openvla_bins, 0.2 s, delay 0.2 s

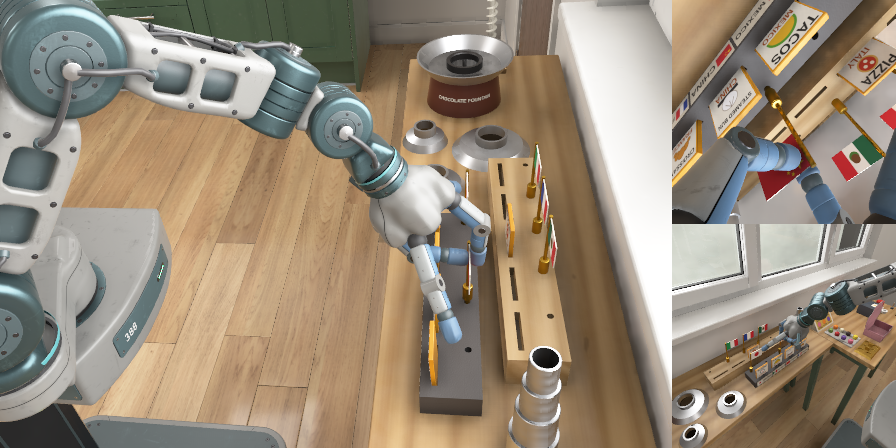R 158 47 849, 61 61 50, 78 -37 -51, 0, tips 0 7 147, 124 0 137, 0 20 157, -126 0 136. Camera 729, -10 -76 -65

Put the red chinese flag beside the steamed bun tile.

128 130 129 129 129 127 0 128 128 128 128 128 128 128 128 128 128 128 128
